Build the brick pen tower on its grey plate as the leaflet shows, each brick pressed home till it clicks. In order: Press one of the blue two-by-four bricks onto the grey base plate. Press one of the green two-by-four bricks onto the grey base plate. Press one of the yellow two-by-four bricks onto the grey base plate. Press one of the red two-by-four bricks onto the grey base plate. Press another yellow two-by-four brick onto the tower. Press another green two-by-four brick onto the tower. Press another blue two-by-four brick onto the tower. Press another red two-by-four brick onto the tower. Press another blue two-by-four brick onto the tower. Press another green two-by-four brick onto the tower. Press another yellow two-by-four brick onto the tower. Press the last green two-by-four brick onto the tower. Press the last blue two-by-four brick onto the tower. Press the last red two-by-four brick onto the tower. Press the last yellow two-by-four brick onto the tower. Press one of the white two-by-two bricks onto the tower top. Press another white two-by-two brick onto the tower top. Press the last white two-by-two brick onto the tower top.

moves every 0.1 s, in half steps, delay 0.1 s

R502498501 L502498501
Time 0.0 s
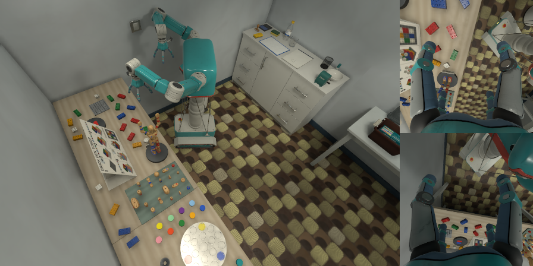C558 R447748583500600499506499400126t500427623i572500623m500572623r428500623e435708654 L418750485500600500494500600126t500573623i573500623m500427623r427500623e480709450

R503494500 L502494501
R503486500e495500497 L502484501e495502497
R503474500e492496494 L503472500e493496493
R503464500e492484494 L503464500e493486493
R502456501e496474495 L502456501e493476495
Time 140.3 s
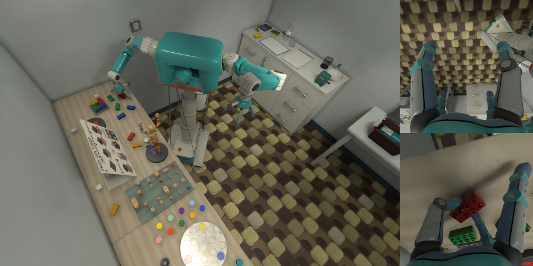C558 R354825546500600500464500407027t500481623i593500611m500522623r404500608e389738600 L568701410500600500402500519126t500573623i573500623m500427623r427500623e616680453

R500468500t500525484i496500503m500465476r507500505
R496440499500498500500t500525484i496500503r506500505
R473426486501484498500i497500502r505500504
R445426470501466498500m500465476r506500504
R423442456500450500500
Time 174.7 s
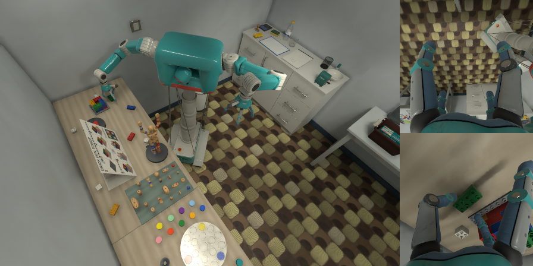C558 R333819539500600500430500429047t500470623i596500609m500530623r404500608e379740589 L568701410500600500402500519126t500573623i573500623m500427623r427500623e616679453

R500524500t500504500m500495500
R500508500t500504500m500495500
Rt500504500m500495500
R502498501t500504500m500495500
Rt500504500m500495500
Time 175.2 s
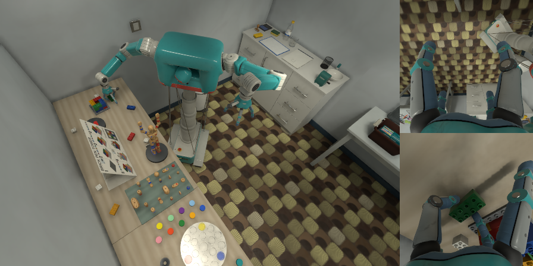C558 R333825538500600500430500428035t500475623i596500609m500524623r404500608e379743587 L568701410500600500402500519126t500573623i573500623m500427623r427500623e616679453

Rt500504500m500495500
Rt500501500m500499499
Rt500509496i498500502m500485493r502500502
R500494500t500519490i496500504m500472483r504500504
R500468500t500525484i495500504m500465474r505500504
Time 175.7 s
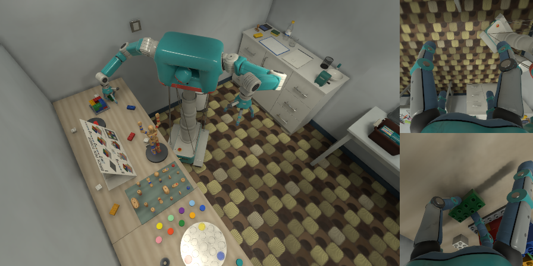C558 R333825539500600500430500428027t500479623i595500609m500519623r404500609e379743587 L568701410500600500402500519126t500573623i573500623m500427623r427500623e616679453

R498438499500496500500i494500504m500466476r505500504
R494416485500476500500t500525485i495500504r505500504
R489408469500454500500i495500504r505500504
R485426458501438498500i494500504r506500504
R483448454501428498500
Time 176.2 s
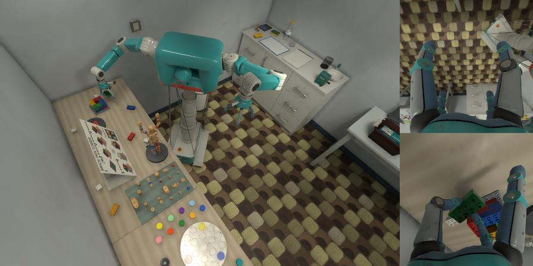C558 R331807534499600500449500414025t500480622i588500615m500519622r411500615e375734589 L568701410500600500402500519126t500573623i573500623m500427623r427500623e616679453

R482464451500426500500r505500503
R483472454500426500500i495500503r506500503
R483478454498426499500i495500503r506500503
R484484455498426499500
R484490452500424500500r505500503
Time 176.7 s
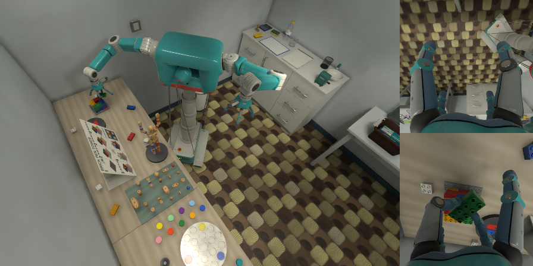C558 R326799521500600500517500401025t500480622i580500620m500519622r420500620e365727580 L568701410500600500402500519126t500573623i573500623m500427623r427500623e616679453

R483498454500426500500
R487510462500442500500
R492520474500460500500
R496516489500478500500
R498506499
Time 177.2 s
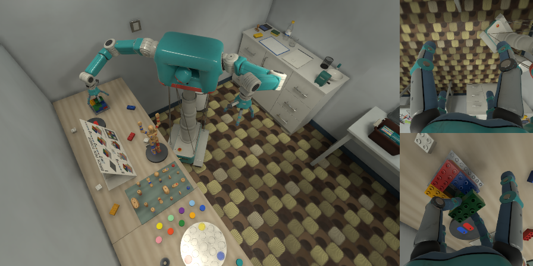C558 R323801510500600501565501424025t500480622i579500621m500519622r424500622e360727569 L568701410500600500402500519126t500573623i573500623m500427623r427500623e616679453

hold
hold
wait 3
R502516504
R504532505
R502530504
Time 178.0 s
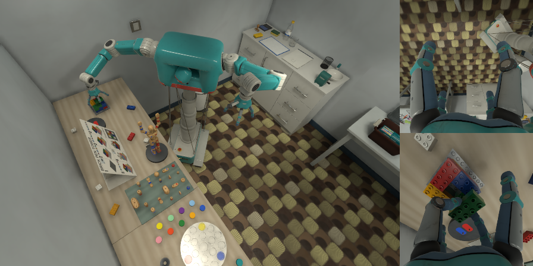C558 R323803511500600501565501424025t500480622i579500621m500519622r424500622e361728569 L568701410500600500402500519126t500573623i573500623m500427623r427500623e616679453

R500518500
R500512500
R502508501
R502504501
hold
